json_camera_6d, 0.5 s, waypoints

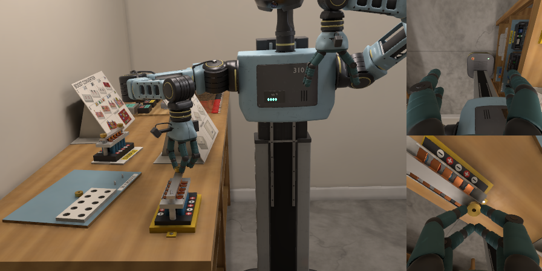R -55 85 1226, 5 96 28, -53 -21 82, 18, tips 18 -18 130, 19 17 131, -19 7 127, -19 -6 128. L 356 -154 1202, 6 96 28, -99 3 10, 112, tips 19 66 131, 19 -66 131, -19 -66 131, -19 66 131. Base. Camera 1390, -5 -96 -28
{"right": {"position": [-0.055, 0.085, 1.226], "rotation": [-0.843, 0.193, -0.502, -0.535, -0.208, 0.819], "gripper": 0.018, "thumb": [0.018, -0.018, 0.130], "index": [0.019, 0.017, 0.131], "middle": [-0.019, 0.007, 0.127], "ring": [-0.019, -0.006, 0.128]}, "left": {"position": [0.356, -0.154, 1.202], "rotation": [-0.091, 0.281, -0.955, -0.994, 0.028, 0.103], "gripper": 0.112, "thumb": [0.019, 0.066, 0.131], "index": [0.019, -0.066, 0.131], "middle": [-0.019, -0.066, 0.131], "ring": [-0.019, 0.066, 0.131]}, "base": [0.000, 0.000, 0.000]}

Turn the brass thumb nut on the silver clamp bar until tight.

{"right": {"position": [-0.057, 0.091, 1.203], "rotation": [-0.684, -0.170, 0.709, 0.728, -0.228, 0.647], "gripper": 0.003, "thumb": [0.019, -0.011, 0.128], "index": [0.019, 0.005, 0.127], "middle": [-0.019, 0.006, 0.128], "ring": [-0.019, -0.005, 0.128]}, "left": {"position": [0.356, -0.154, 1.202], "rotation": [-0.091, 0.281, -0.955, -0.994, 0.027, 0.102], "gripper": 0.112, "thumb": [0.019, 0.066, 0.131], "index": [0.019, -0.066, 0.131], "middle": [-0.019, -0.066, 0.131], "ring": [-0.019, 0.066, 0.131]}, "base": [0.001, 0.000, 0.000]}
